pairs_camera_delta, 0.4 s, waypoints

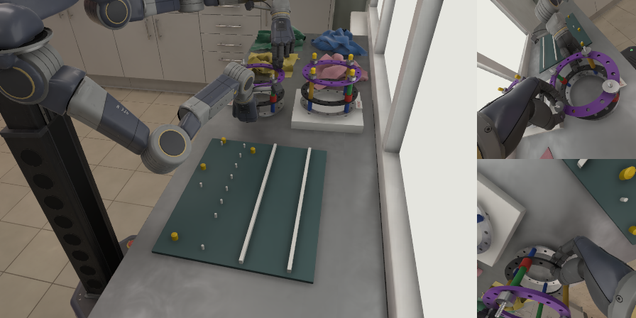R 54 -177 1177, 20 -34 92, -2 94 35, 0, tips 15 39 123, 23 53 125, 6 52 126, -10 43 56, -22 42 51. L 132 -327 1226, 6 78 62, 0 -62 78, 19, tips 16 -29 124, 24 -64 126, 6 -63 125, -10 -42 58, -22 -41 53. Base. Camera 641, -4 -79 -62

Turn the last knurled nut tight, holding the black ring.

R: position x=+0 y=+1 z=-1 rotation rx=-0.1 ry=-0.2 rz=+0.1 thumb thumb_x=+2 thumb_y=+25 thumb_z=-12 index index_x=-1 index_y=-9 index_z=-3 middle middle_x=-2 middle_y=-24 middle_z=-18 ring ring_x=+0 ring_y=-1 ring_z=+0 little little_x=+0 little_y=+0 little_z=+0 | L: position x=+0 y=+0 z=-1 rotation rx=+0.7 ry=+17.1 rz=+14.1 grip=-15 thumb thumb_x=-3 thumb_y=-5 thumb_z=-1 index index_x=-1 index_y=+5 index_z=-1 middle middle_x=+0 middle_y=+1 middle_z=+0 ring ring_x=+0 ring_y=+0 ring_z=+0 little little_x=+0 little_y=+0 little_z=+0 | base forward=+0 left=+0 turn_left=+0.0
